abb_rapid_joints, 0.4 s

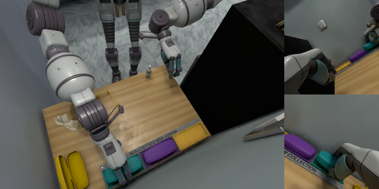R joints 49 14 -42 62 26 -40 12, 881 -51 54, 20 7 -98, 92 32 21, 55, tips 22 54 149, 31 130 153, 6 128 155. L joints 24 51 -62 126 -36 -84 92, 529 222 136, 54 18 -82, -78 -27 -57, 0, tips 21 -50 153, 34 -63 155, 9 -63 154. Torso joints 562. Base. Camera 908 -6 743, -42 10 -90, 11 99 6
T_ROB_R: MoveAbsJ [49.4,14.4,-42.2,62.1,26.0,-40.4,12.5], vmax, fine, tool0;
T_ROB_R: g_MoveTo 55.1;
T_ROB_R: Set_thumb [21.9,53.7,149.1];
T_ROB_R: Set_index [30.7,130.2,152.6];
T_ROB_R: Set_middle [5.7,128.2,154.9];
T_ROB_L: MoveAbsJ [23.9,50.5,-62.1,126.2,-36.0,-83.8,92.1], vmax, fine, tool0;
T_ROB_L: g_MoveTo 0.0;
T_ROB_L: Set_thumb [21.4,-50.1,152.8];
T_ROB_L: Set_index [33.7,-63.3,154.6];
T_ROB_L: Set_middle [8.7,-63.3,154.0];
Set_torso [562.0];
Set_base [0.0,0.0,0.0];

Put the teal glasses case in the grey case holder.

T_ROB_R: MoveAbsJ [49.5,13.4,-42.5,58.6,26.3,-37.4,11.1], vmax, fine, tool0;
T_ROB_R: g_MoveTo 40.4;
T_ROB_R: Set_thumb [23.0,68.5,142.4];
T_ROB_R: Set_index [31.0,123.3,154.5];
T_ROB_R: Set_middle [5.7,119.5,155.8];
T_ROB_L: Set_thumb [21.5,-52.0,152.4];
T_ROB_L: Set_index [33.4,-62.1,154.2];
T_ROB_L: Set_middle [8.9,-61.9,153.7];
Set_base [-0.1,0.1,0.0];
